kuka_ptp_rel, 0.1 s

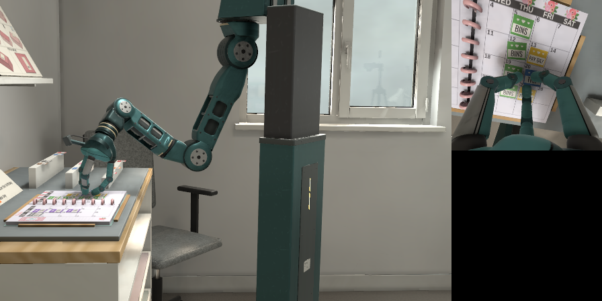R joints -50 17 112 31 -91 126, 331 383 902, 21 18 -96, 36 -93 -9, 17, tips 0 -17 153, 15 9 153, -15 8 153. Torso joints 665. Base. Camera -799 1478 1205, 52 -84 -12, -85 -53 2

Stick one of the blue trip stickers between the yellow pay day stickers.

PTP_REL {A1 0.36, A2 2.60, A3 -3.75, A4 0.78, A5 -2.30, A6 1.93}
GRIP(17.8)
